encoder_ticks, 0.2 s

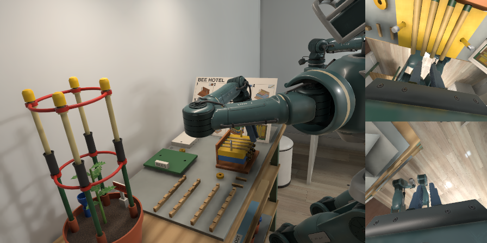R joints 118 63 -102 130 -72 91 65, 329 -228 194, 0 1 -100, 3 -100 -1, 18. L joints 88 66 -85 132 -72 91 96, 279 208 128, -26 -15 -95, 48 -87 1, 22. Torso joints 301. Base. Camera -340 852 566, 81 -45 -37, -52 -85 -11
3388,2767,887,3532,1230,3088,2784,18,3048,2801,1077,3554,1234,3079,3136,22,301,0,0,2048

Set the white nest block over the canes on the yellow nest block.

3388,2767,886,3531,1230,3088,2783,18,3097,2772,1119,3494,1295,3154,3085,62,301,0,0,2048
